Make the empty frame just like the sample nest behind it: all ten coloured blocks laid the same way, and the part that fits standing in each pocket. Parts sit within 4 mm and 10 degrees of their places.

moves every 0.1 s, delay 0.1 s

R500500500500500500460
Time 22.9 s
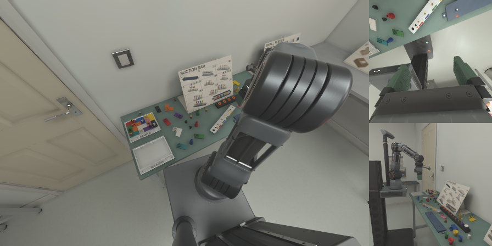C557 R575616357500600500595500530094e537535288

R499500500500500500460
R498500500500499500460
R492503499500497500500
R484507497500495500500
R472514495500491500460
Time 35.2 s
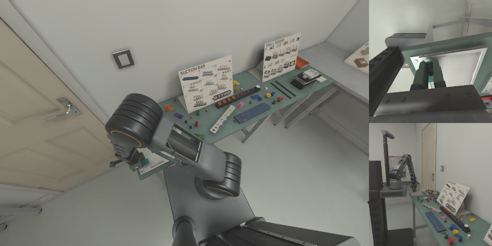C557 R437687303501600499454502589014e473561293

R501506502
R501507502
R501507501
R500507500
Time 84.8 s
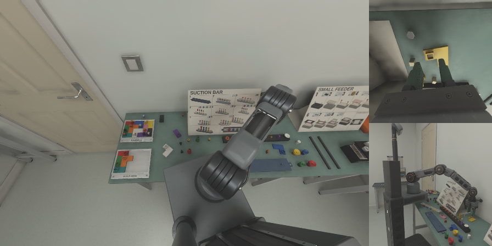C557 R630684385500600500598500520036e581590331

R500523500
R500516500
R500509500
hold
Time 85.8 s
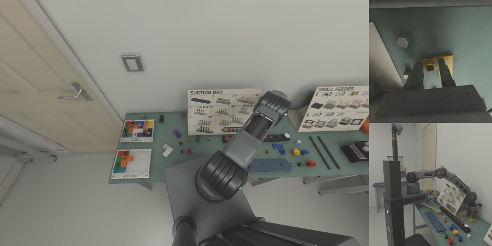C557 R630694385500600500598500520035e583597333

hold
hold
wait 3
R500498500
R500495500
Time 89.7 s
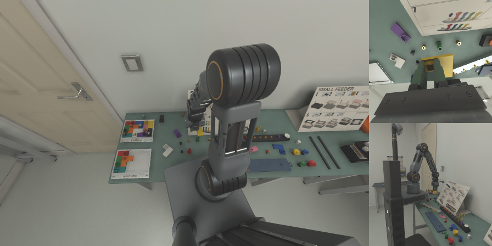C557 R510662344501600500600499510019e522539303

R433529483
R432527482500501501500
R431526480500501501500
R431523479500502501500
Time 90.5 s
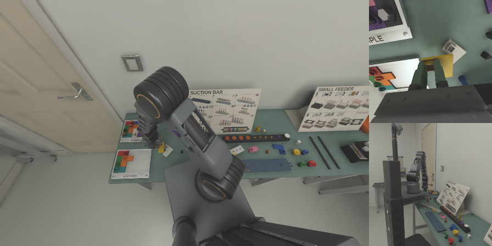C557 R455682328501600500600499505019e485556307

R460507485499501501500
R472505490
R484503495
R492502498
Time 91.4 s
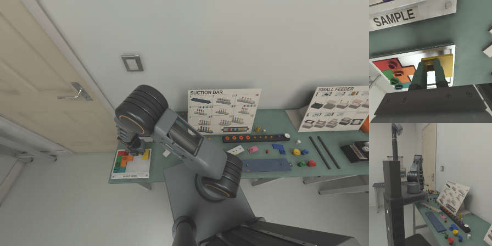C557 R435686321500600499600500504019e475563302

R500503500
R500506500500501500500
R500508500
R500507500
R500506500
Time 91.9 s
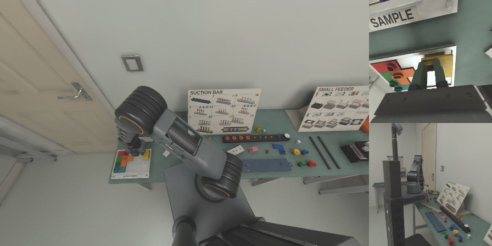C557 R435688320500600499600500503019e474565303

R500505500
R501505501
R501504501
R502503502
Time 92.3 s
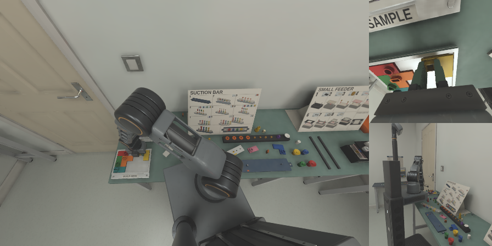C557 R435691321500600499600500503019e473567303

hold
R501501501
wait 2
R500500500500500500510
R500499500500500500508
hold
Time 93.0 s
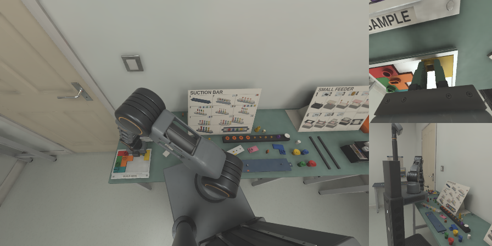C557 R436692321501600500600499503019e473567304

hold
hold
hold
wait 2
R500496500
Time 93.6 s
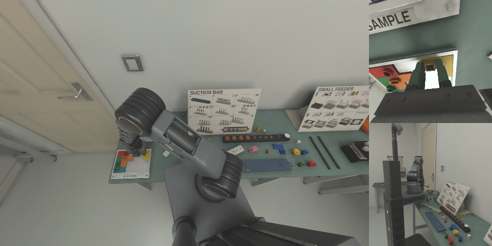C557 R436691321500600500600500503027e473567304

R501492501500500500510
R502486504500499500500
R504482509500497500500
R507484520500495500500
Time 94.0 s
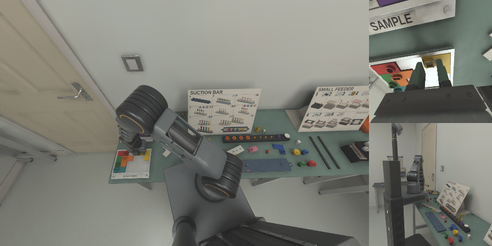C557 R436687322500600500600500504030e474565303

R512490531500493500500
R516495543500489500500
R520498552501487500500
R523500559501486500500
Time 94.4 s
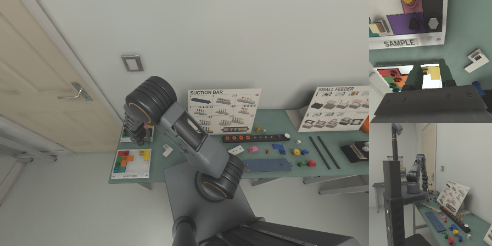C557 R442683337500600500599500517037e480562309

R523501562500485500500
R524500563500484500500
R524500561501484500500
R521501555501486500500
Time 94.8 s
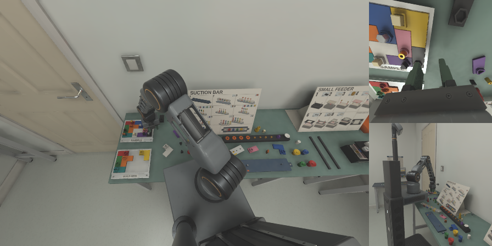C557 R451683362500600499592501538037e487566322

R518503548501488500500
R514505537500491500500
R510506525500494499500
R505505514501497499500
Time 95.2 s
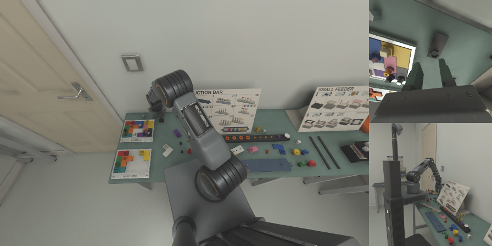C557 R458685380499600499585501552037e492573331

R501503506501499500500
hold
hold
hold
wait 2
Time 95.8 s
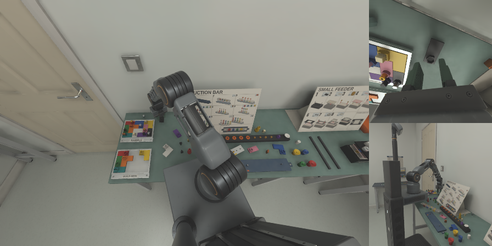C557 R459686383500600500584500554037e492575333

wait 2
R501502500
R501506500
R501510500
R500513500
R500514500
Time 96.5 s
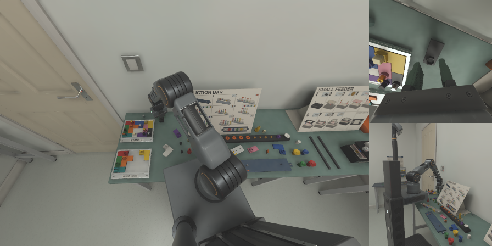C557 R459688383500600500584500554037e492577334

R500512500
R500509500500499500500
R500506500
hold
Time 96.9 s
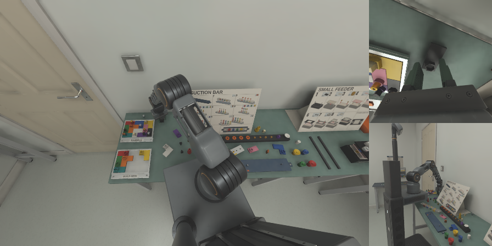C557 R459693383500600500584500554037e491580335

hold
R500500500500500500463
hold
hold
hold
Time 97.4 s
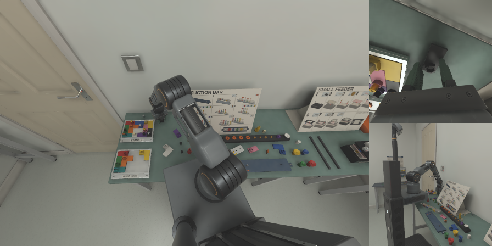C557 R459694383500600500584500554034e491581336

hold
hold
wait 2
R500497500
R500492498
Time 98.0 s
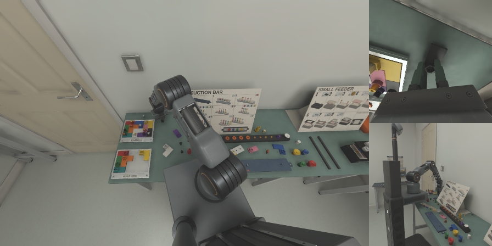C557 R459694383500600500584500554020e491581336

R499484493
R498477486
R496474475
R493476463
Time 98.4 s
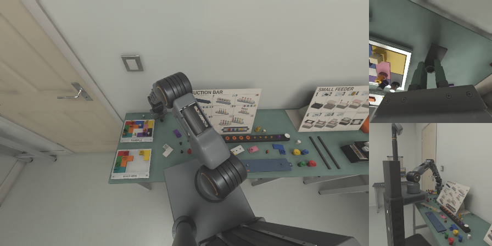C557 R459688380500600500584500555020e491575333

R491484450
R489492441
R488498436499501500500
R488500434
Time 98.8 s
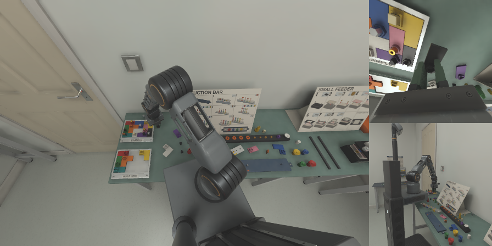C557 R455681360500600501584500554020e490563322

R488502433
R487502431
R487504433
R488506434
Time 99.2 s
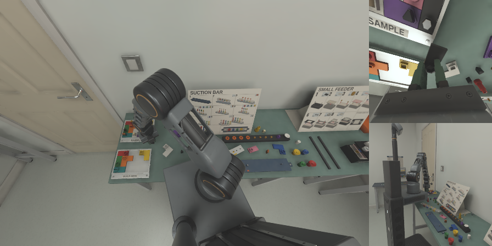C557 R450681333500600500584500554020e485557308

R489508439
R490509446500501500500
R492509458
R495507470
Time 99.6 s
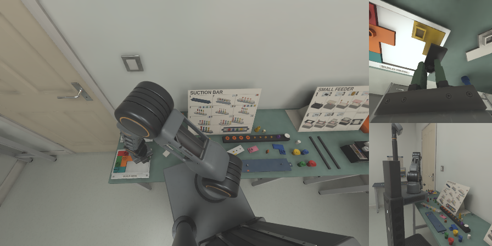C557 R446684307500600501585499553020e479556295

R497505483
R498503492
hold
hold
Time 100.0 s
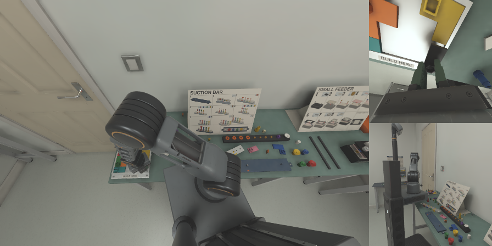C557 R444686299500600500585500553020e476558290

hold
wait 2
R500503500
R500507501500499500500
R500509501
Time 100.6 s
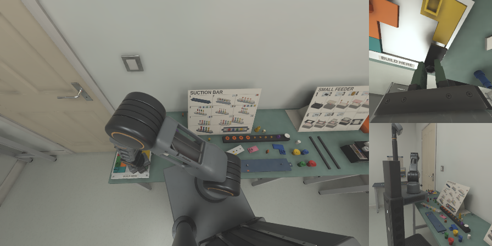C557 R444686299500600500585500553020e475558290

R501508501
R501506500
R500505500
R500505500
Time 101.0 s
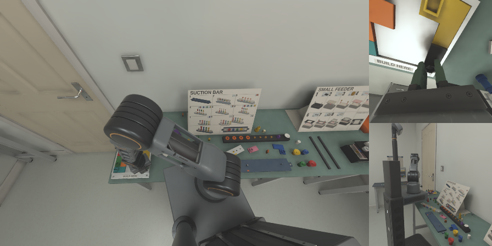C557 R444690299500600500584500554020e473560291

R501505500
R501503500
R502502500
hold
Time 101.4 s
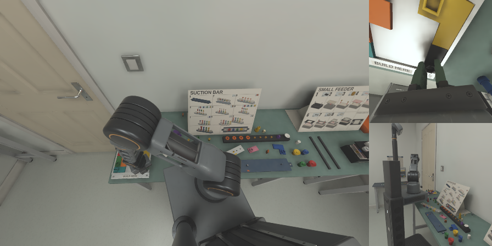C557 R444691299500600500584500553020e472562291

R501502500500500500500
hold
hold
R501500500500500500510
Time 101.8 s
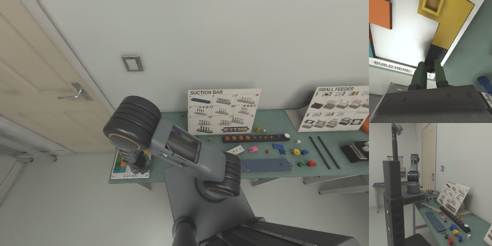C557 R444691299500600500584500554020e472562291

R501499500500500500508
hold
hold
hold
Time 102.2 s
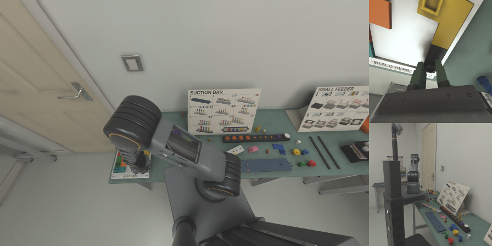C557 R445691299500600500584500554028e473561291

hold
hold
R500496500
R500492501500500500510
R501487503
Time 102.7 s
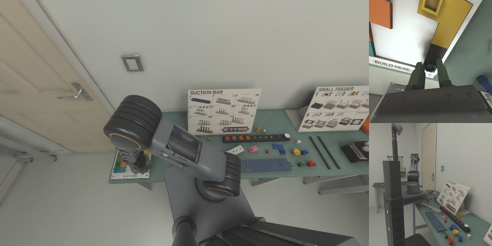C557 R445690299500600500584500554028e473561291

R502485506
R503488514
R506495524
R511499537
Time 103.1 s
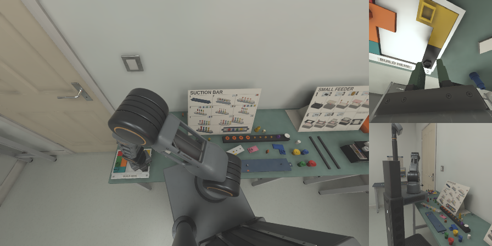C557 R446685303500600500584500554028e477557292

R516500547
R523500553500499500500
R529501555
R536501553
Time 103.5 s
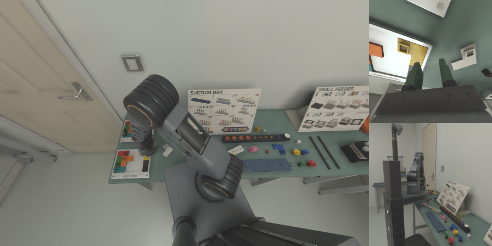C557 R453685323499600499584501554038e482557303

R541501549
R546501545501499499500
R550501540
R549500532
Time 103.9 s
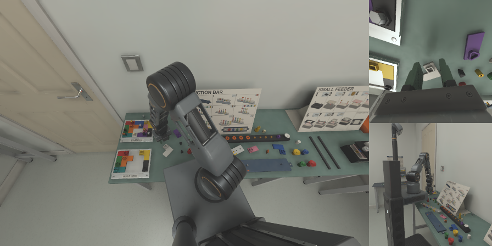C557 R471686343500600500584500555038e492557317

R545500526
R535500519501499500500
R526501512
R515500506
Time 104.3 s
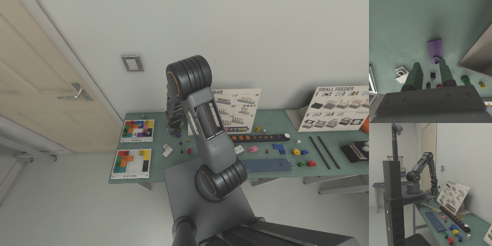C557 R487686353499600500583501556038e503557324

R508500502500500499500
hold
hold
hold
